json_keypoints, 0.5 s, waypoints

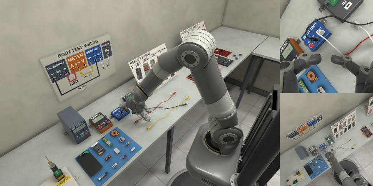R 596 -37 910, 48 -13 -87, -81 -45 -38, 21, tips 0 -24 158, 30 123 158, 0 21 160, -30 125 157. Base. Camera 84 592 1721, 43 -64 -63, -85 -52 -6
{"arm": {"points": [538.6, -20.9, 1014.6, 612.6, -27.5, 918.2, 579.2, -45.9, 902.6], "thumb": [0.0, -23.8, 157.9], "index": [30.3, 123.2, 158.4], "middle": [0.0, 20.8, 160.3], "ring": [-30.3, 125.1, 156.6]}, "base": [0.0, 0.0, 0.000]}

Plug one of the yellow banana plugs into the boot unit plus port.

{"arm": {"points": [524.9, -58.7, 1027.4, 569.9, -39.6, 915.9, 530.3, -46.4, 906.4], "thumb": [0.0, -23.5, 158.1], "index": [30.3, 124.7, 157.0], "middle": [0.0, 21.2, 160.1], "ring": [-30.3, 125.2, 155.5]}, "base": [0.2, 0.0, 0.000]}
